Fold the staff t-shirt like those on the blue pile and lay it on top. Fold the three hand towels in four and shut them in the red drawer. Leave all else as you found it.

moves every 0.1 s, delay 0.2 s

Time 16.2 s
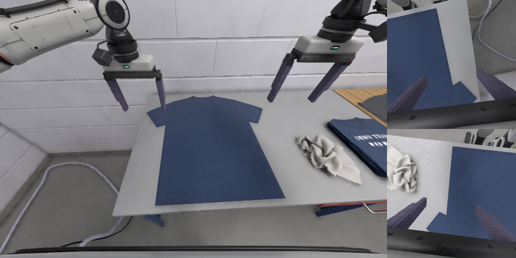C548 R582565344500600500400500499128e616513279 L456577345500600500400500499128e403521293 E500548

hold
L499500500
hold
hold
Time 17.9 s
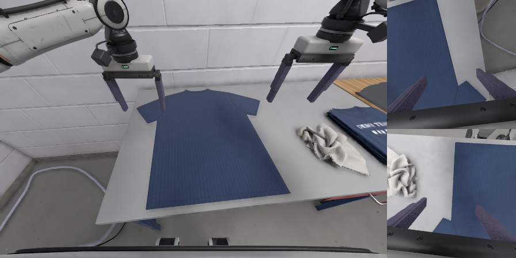C548 R582565344500600500400500499128e616513279 L456576345500600500400500499128e403521293 E500548

hold
R498501499
R493501496 L499500501501500500500
R486502493500499500493 L497500502502499500493
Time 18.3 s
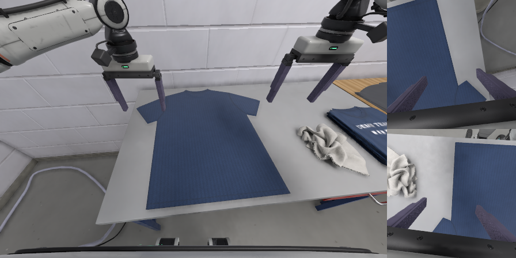C548 R582565344500600500400500499128e616513279 L456577345500600500400500499128e403521293 E500548

R479503490 L496501502503499500500
R473504487500499500487 L495501503504499500487
R468505485 L494502505505499500500
R466507483500499500494 L494502506505499500485
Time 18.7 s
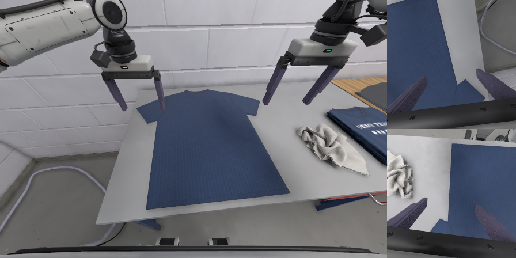C548 R576566341500600500400500498121e616513279 L455577346500600503400500498128e402521292 E500548

R466508482 L494503506505499501500
R465509482499498501494e492496506 L494503508505499501494
R465509482 L493504508505499500500
R466509482500499501494 L493505509505499500494
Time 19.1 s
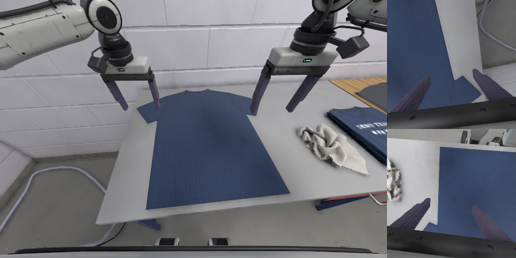C548 R560569333501600501400501496103e613511282 L452578348499599511400499496104e398522290 E500548

R466510482500499500500 L493505510505498500500
R466511482500498500494 L493505510505498500494
R467511483 L492506510505499500500
R467511483499499501494e485497510 L493507511505499500494
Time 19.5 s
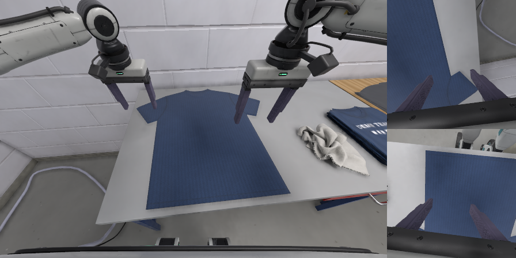C548 R545574325501600500400501494091e607511286 L449580353499598519400500494092e396524288 E500548

R467512482499499501500e482496511 L493507511506499501500
R468512482500498501494 L492507512506499501494
R468512482 L492506512505499500500
R468513482500499500494 L492507513505498500494
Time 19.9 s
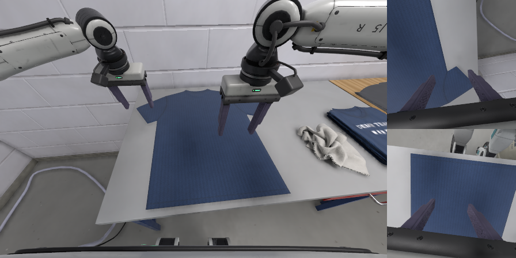C548 R532578318500600500400500493085e601509290 L446582357497597526400499492085e394525287 E500548

R468514483 L492508513505498500500
R468513483500499501495 L492508513505499500494
R469513482500498501500e474500510 L492508513505499500500
R470514482499499501494e472500509 L492509513505499501495
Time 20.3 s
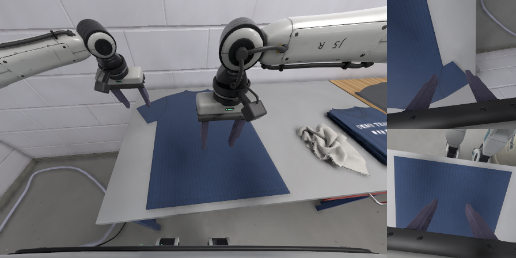C548 R518584310501600500400501491073e591510296 L442586362496594533401500490073e392527287 E500548

R470516482 L492511515505500501500
R470516482500500500495 L492512516504500500494
R470517483 L492514517504500500500e501503501
R470518483500500501494 L491516519504500500495e502504502
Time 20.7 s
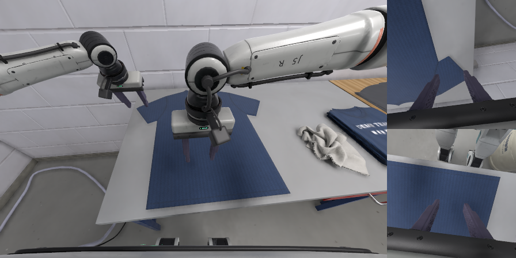C548 R504590302500600499401500490062e578510300 L439590368495592539401500489062e391530286 E500548

R471519482 L492517521504500500500
R471520483500500501495 L492519522504500500495
R471521483 L491521523504500501500
R472521482500499501495 L491521524504500501494
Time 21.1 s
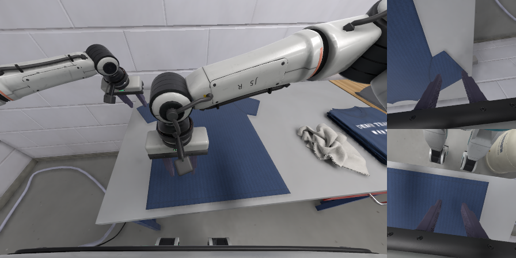C548 R489599293500600500401500490046e559514303 L435598378495589545401500489047e393534288 E500548

R472522482 L491522524504500500500
R473521483500500500496 L492522524504500500496
R477519485 L492520522503500500500
R481516488 L494516518503500500500
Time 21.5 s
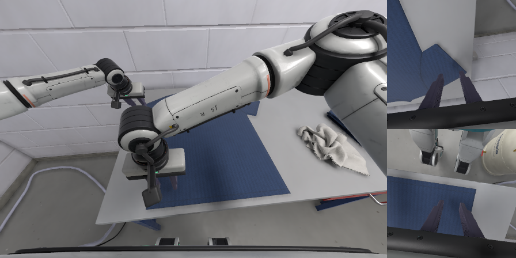C548 R479608286500600500401500489041e548518303 L431606387495587549401500489040e396538290 E500548

R486512491 L495512513
R490508494 L497508509502500501500
L498504505
R499501499500500501497 L500501501
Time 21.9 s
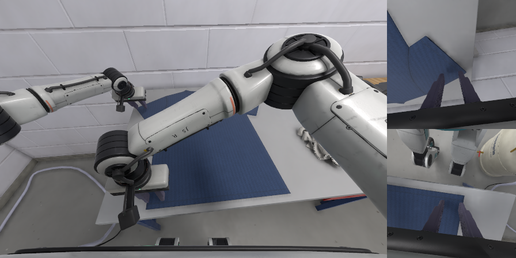C548 R470615280501600500401501489037e538523301 L428614395495585552401500489036e401543293 E500548

R500500500500500501497
hold
hold
hold
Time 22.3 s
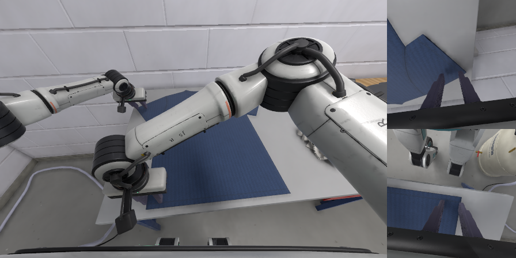C548 R469616279500600500401500489037e537524301 L428615396494585553401500489036e401544293 E500548

hold
R500502500 L500503502
R500505500e498498499 L500505504
R500507500e497500499 L500507504
R500506500 L499507504
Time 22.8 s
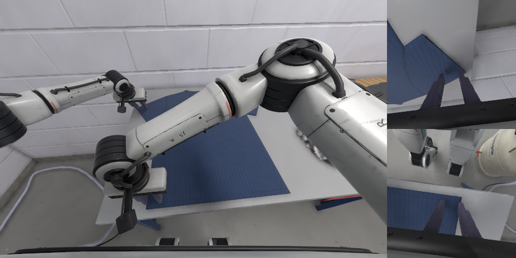C548 R469617279500600499401500489034e537524301 L427616397494585553401500489036e402544293 E500548

R500506500 L500507504
R500506500 L500505504
R500504500 L500503502
hold
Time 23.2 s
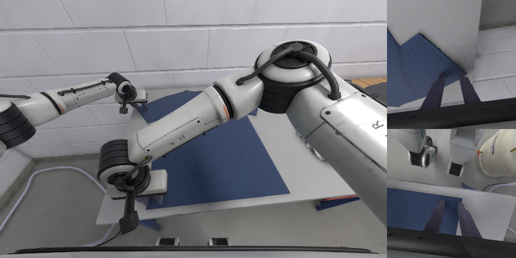C548 R469620279500600499401500489034e536525301 L427619399494585553401500489036e404546294 E500548

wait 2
L500501501
R500501500 L499502502
L500503502
R500501500 L500503501
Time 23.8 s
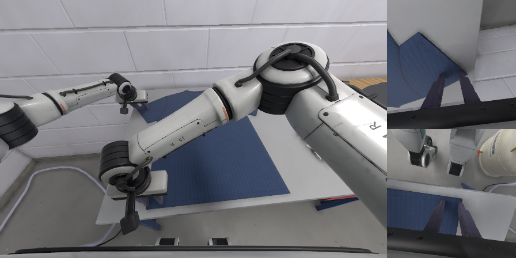C548 R469620279500600499401500489034e536525301 L427619399494585553401500489036e405546295 E500548

R500501500 L500503501500500500497
L500503502
R500501500 L500504502
hold
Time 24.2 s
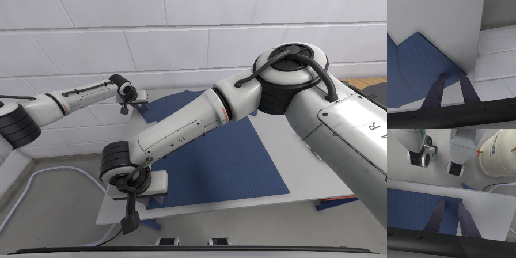C548 R469621279500600499401500489034e536525301 L427620400494585553401500489036e406547295 E500548

R500501500
hold
R500501500
hold
hold
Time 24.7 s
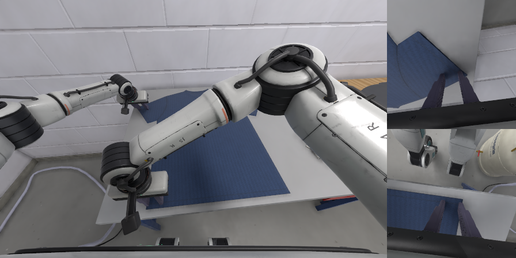C548 R469621279500600500401500489034e535526301 L427620401494585553401500489034e406547296 E500548

hold
L499504500
R500501501
hold
L499505500
hold
R500501500
R500502501500500500490 L500505500499500500491
R502502501500500500490 L502505501
R504501501500500500490 L503505501500500500490
R505501501 L504505500
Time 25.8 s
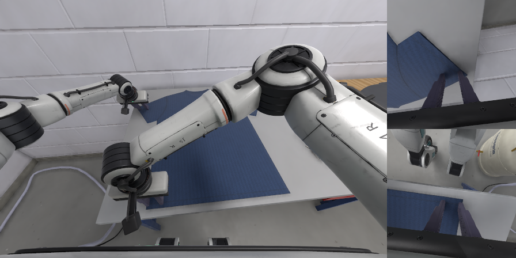C548 R469622279500600500401500489034e536526301 L427620401494585553401500489034e407547296 E500548

R504502501500500500490 L505505500
R504502501 L505505500
R504501501500500500493 L505505500
R505502501 L505506500
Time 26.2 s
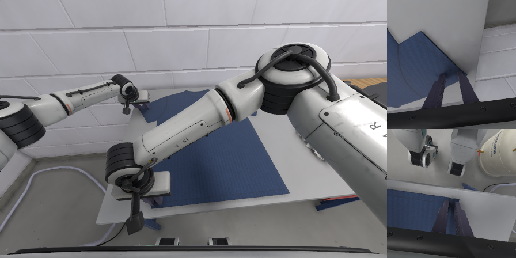C548 R471622280500600500401499489015e537526301 L429620401494584554401500489033e407548296 E500548

R504502501500500499495 L504506500499500500490
R503502501500500499500 L503506499499500500490
R502502501 L502506499499500499491
L501506499499500499493
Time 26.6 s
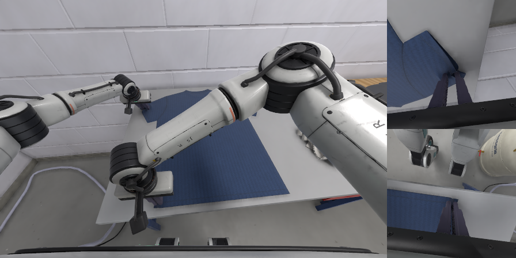C548 R472622280500600500401500489004e538525302 L430620402494584554401500489018e409548297 E500548

hold
R501503500 L499506499499500500495
hold
hold
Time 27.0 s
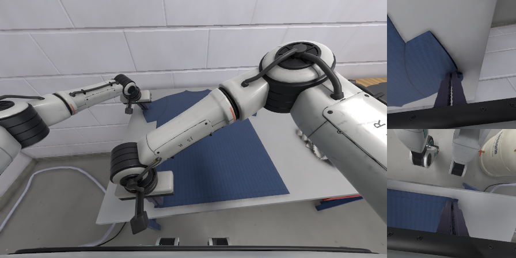C548 R472622280500600500401500489004e538525302 L431620402494584554401500489005e409548297 E500548

hold
R501501501 L500502499
R501498501 L500496499499501500500
R502495501500500501500 L502489500
R502493500 L503482501
R502491500500500501500 L506478501500501501500
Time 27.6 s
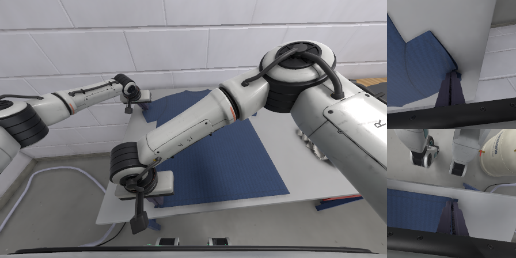C548 R473621280500600500401500489004e538525302 L431620401495585553401500490002e408547296 E500548

R502490500499500501500 L507476501
R503491500499500502500 L509476501500501500500
R504491500500500503500 L511477501501502499500
R505491501500500504500 L514478501501503500500
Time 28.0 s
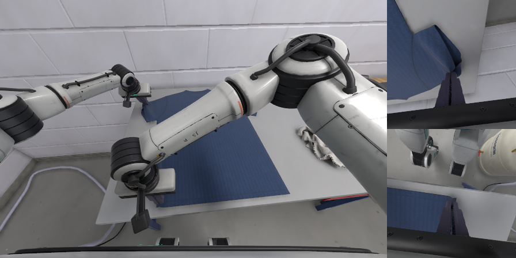C548 R474618280498600500401498489004e541523302 L433611401495585553400499491002e408543297 E500548

R506491501499500504500 L515478502501503500500
R507492500499500504500 L518479502502502500500e504489502
R507493500500500504500 L519481502502502500500e505489502
R507493501499500505500 L520483502502503499500e505492502
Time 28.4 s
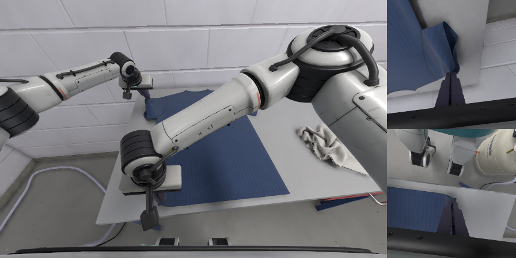C548 R476614280493600499401493489004e548521303 L439600402497584554400500494002e409539298 E500548

R507493501499500505500 L520485502502504499500
R508494501499500505500 L521485502503504500500
R509495501500500505500 L522487502503503500500
R508495501499500505500 L521489502502503499500
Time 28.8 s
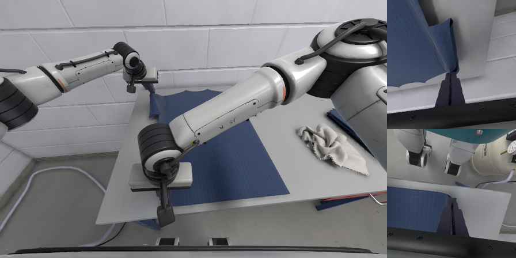C548 R479610280485599498402485490004e556519304 L448593403500582557400501499002e411536298 E500548

R507496500499500505500 L518491502502503499500
R505498500 L513494501
R504499500500500502500 L510496501501501500500
R502499500 L506498501
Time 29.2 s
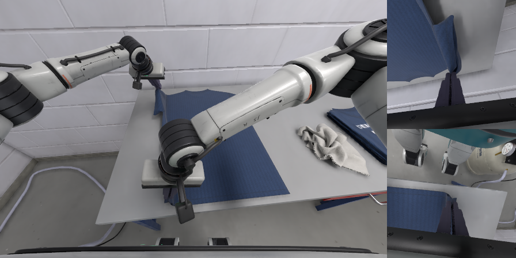C548 R482608281478597497403478490004e566519304 L456588404503580560400502503002e414534300 E500548

hold
hold
L499500500
hold
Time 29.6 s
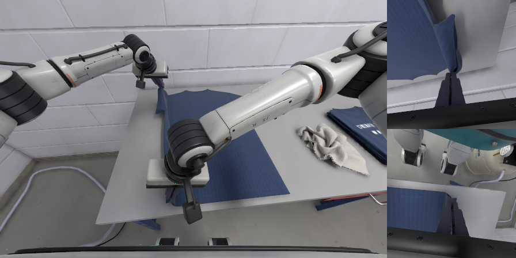C548 R483608281476597497404476490004e568519304 L460587404504579561400502504002e416534300 E500548

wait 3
L501500500
R502499500500500502500 L504498500501501500500
R504499501500500503500 L509495500502502500500
R506498501499500504500 L515493501502502500500
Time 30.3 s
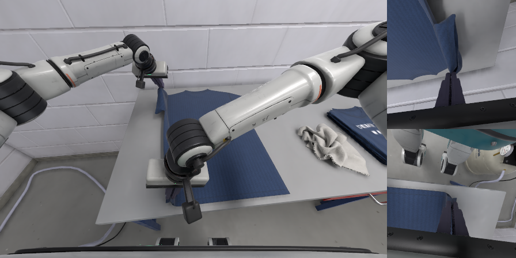C548 R483608281476597497403476490004e568519304 L459587404504579561400502504002e416534300 E500548

R507497500499500505500 L519492501502503500500
R509497501500500506500 L523492502503504500500e509494502
R510498501499500506500e526504495 L526492502504504499500
R510498501499500506500e525502494 L527494502504504499500
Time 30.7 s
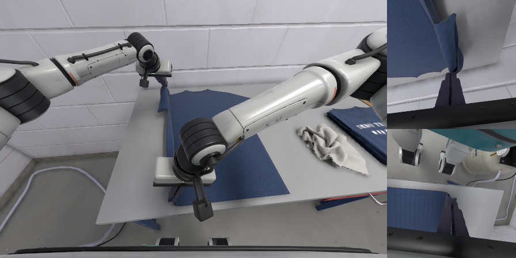C548 R486607281470595496405470490004e575520303 L465584404506578563400502507002e418533301 E500548

R510499501499500507500 L528497502503504499500
R510500500499500507500 L527502502503504500500
R510499501499500507500 L528502502504505500500
R511500501499500506500 L528502502504505499500
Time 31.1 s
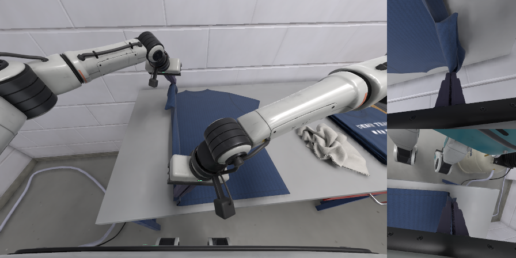C548 R491606282460591495409460491004e590523300 L479581406511574567401502514002e424532303 E500548

R511501501500500507500 L527503502503504499500
R510501501500500507500 L527505502503504499500
R510501501499500506500 L526506502503504500500
R510502500499500506500 L526508503503504500500
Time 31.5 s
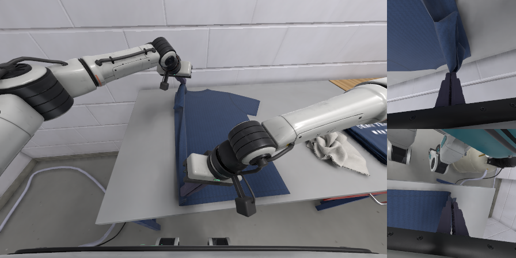C548 R495606282451587495414450491004e602528295 L491583407516570569402502521002e431535304 E500548

R510504500499500506500 L525511503503504499500
R509505501499500506500 L525513502503504499500
R508505501499500506500 L523514502503504500500
R508505501500500506500 L522516501503503500500
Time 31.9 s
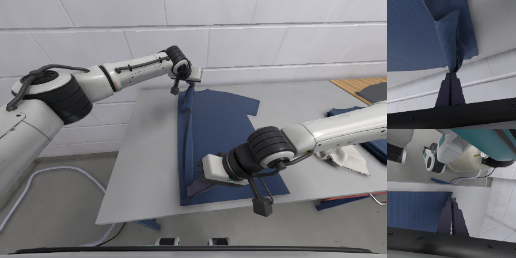C548 R499607283444582494418443491004e610531290 L501586408520568571403501526002e436537305 E500548

R508505501500500505500 L521516502503503499500
R508506501500500505500 L520518502502503499500e519509499
R507508501500500504500 L518520501502503500500
R506509500499500504500 L515522501502502500500
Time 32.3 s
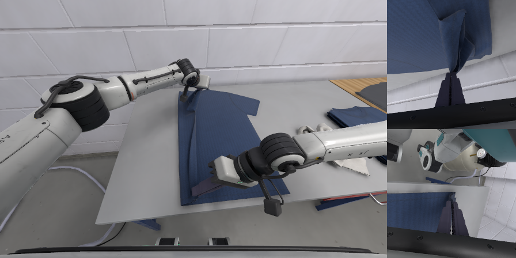C548 R503609283437577493423436492004e617535283 L511593409524565572405501531002e444542305 E500548

R505508500499500504500 L512523501502502499500
R504508501 L510524501
R503509500500500502500 L508524501501501500500
R502508500 L506522501
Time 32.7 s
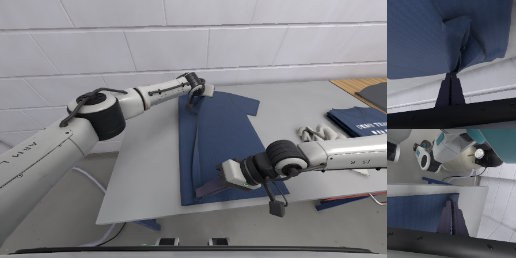C548 R506613283432573492428431492004e622539278 L517603409527563573406500534002e451548303 E500548

R502507500500500501500 L504519500501501500500
R501506500 L502515500
R500504500500500501500 L501511500
R500502500
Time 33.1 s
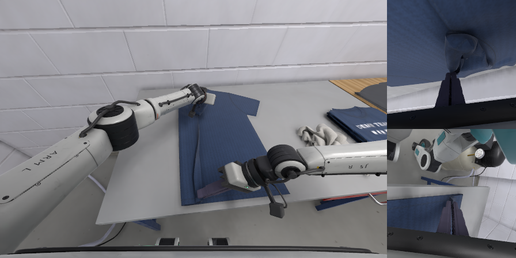C548 R507617283430571492429430492004e623541277 L520613410528562574407500536002e459555300 E500548

L500501500
hold
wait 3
R501499500500500500510 L502500500500500500510
R502499500500500500506 L503500500500500500511
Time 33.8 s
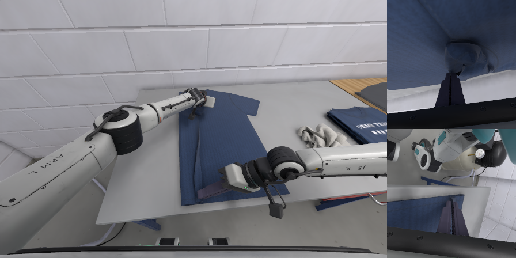C548 R507617283430571492429430492004e623542276 L520616410528562574407500536002e460556300 E500548

R503499500 L503500500
R503499500500500500507 L502500501500500500518
R502499501
R502500501 L502500500
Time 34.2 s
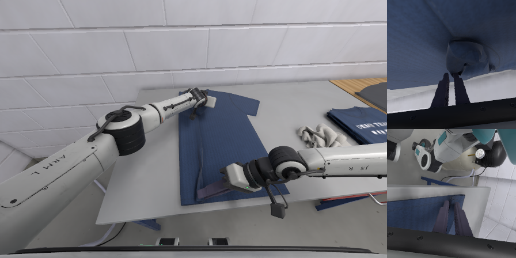C548 R508617283430571492429430492010e624542275 L522615410528562574407500536020e462556299 E500548

hold
hold
hold
hold
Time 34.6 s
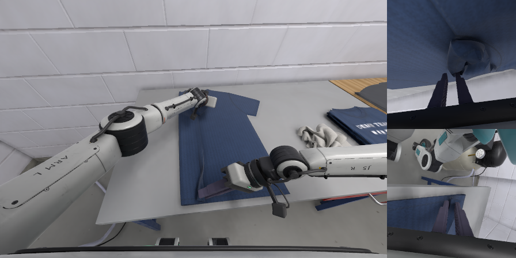C548 R508617284430571492429430492015e624541275 L522615410528562574407500536020e463556299 E500548

hold
R508499500500500500503 L505499498500500500505
R516497501500500500508 L509498496500500500511
R521495502500500499500e512492482 L510494492499499501500
R522492504500500497513 L507490489498498501512
R520484506501500492500 L502482484495497501500e482482509
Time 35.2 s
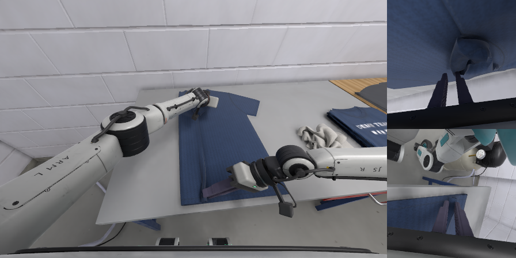C548 R514616284430571492429430492015e628540269 L525614408528562573406500535020e464555299 E500548

R519477507501500488518 L497475477493495502514
R517472508501500487500 L493470472492494503500
R517471509501500487519 L492469470491494503500
R518474509501499488500 L492472470491495502500
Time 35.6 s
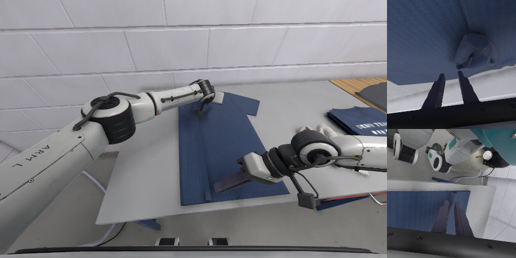C548 R522608287440580494421440492021e630534266 L525606400522568570405500530034e457549302 E500548

R520478510500500490500 L491477472492495502500
R521480511500500492500 L489480475493495501500e486480503
R522481511501500493500 L487482476493496501500
R523482512501500494500 L484482476493496501500
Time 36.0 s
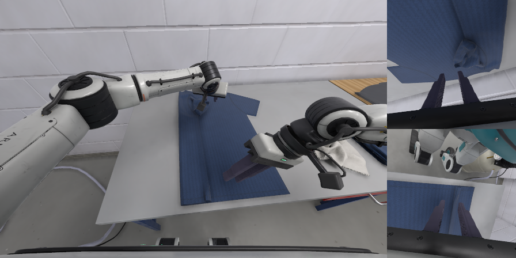C548 R531597291454589495412453491034e630527265 L522594388515576564402500522034e449539304 E500548

R523482512500500494500 L481482477493496500500
R524482512500500493500 L479482478494496500500
R525482513501500493500e500490495 L476483479493495501500
R526483513501500493500 L474483479493496501500
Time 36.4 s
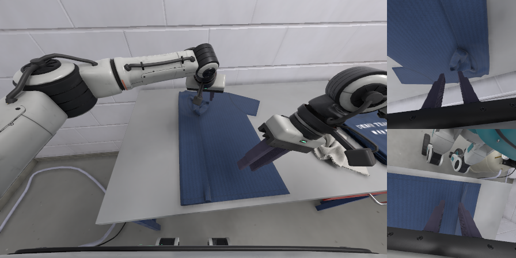C548 R541589296462592496408462490034e631524262 L514586377511581557401502516034e441532305 E500548

R527484513500500494500 L471484480493496501500
R527484514500500494500 L468485481493496501500
R528485514500500493500 L466485481494496500500e473488494
R529486515501499493500 L464486482494496500500
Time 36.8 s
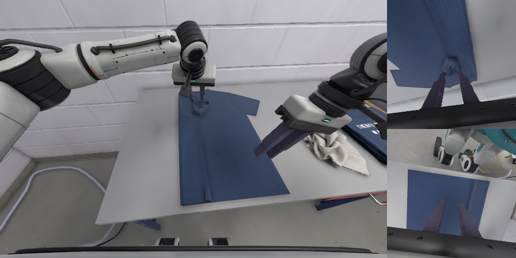C548 R552581302471596497405471490034e632521259 L502578368506586550400502509034e431527304 E500548

R530486515501499493500 L461487483493495501500
R531488516501500493500 L459488484493496501500
R532489516501501493500 L457490484493496501500
R533489516501500493500e498493500 L455491485493496501500e469495486
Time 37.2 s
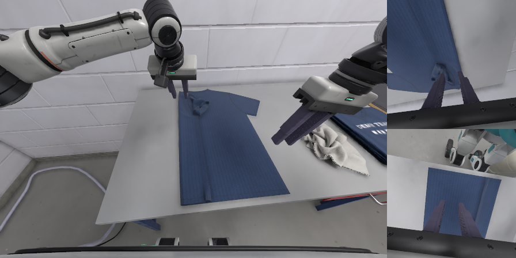C548 R565574309480598498403480489034e632520259 L486572360502590543400502502034e418523300 E500548

R534490517501500493500 L453492485493496500500e467495483
R534492518500500493500 L450493486494495500500
R534493518500500493500 L450495487494496501500
R531495516501500494500 L454497489494497501500
